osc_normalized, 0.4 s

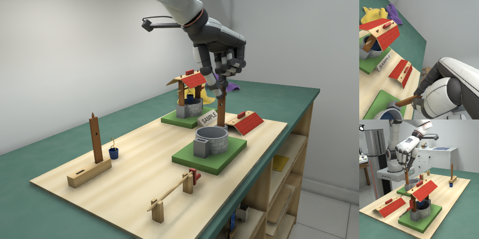R 518 -397 173, -21 -6 -98, -12 -99 8, 0, tips 20 54 176, 23 76 178, 9 64 89, -14 61 80, -31 60 72. Base. Camera 211 282 361, 51 -79 -34, -84 -54 -2

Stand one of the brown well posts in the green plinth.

[-0.004, 0.002, -0.041, 0.000, 0.000, 0.000, 1.00, 0.000, 0.000, 0.000, 0.000, 0.000, 0.000, 0.000, 0.000, 0.000, 0.000, 0.000, 0.000, 0.000, 0.000, 0.000, 0.000, 0.000, 0.000]
